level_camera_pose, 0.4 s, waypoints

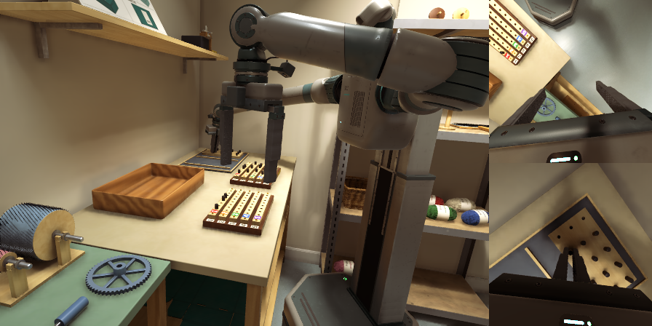R -171 409 1786, -13 97 21, 85 0 53, 11. L 12 163 574, 0 100 0, 64 0 -77, 128. Base. Camera 1229, 1 26 97, 100 -5 0
R457602696487597521585500553011 L503541393500600500564500423128 B500500500

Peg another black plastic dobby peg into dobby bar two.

R457597696487597521585500553007
